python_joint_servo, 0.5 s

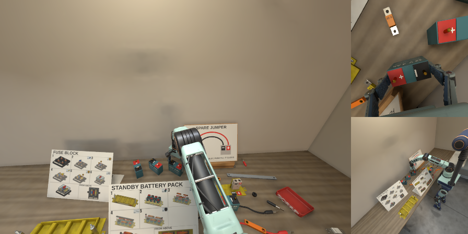R joints -16 65 -9 62 11 53 39, 656 131 59, 0 1 -100, 55 84 1, 110. Torso joints 450. Base. Camera 12 135 798, 90 0 -44, 0 -100 0
arm.servo_j([-0.285, 1.143, -0.162, 1.090, 0.198, 0.922, 0.677])
arm.gripper.move(0.110)
torso.move(0.450)
base.move(0.000, 0.000, 0.000)

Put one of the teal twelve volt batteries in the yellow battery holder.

arm.servo_j([-0.280, 0.984, -0.150, 1.103, 0.154, 1.068, 0.582])
arm.gripper.move(0.098)
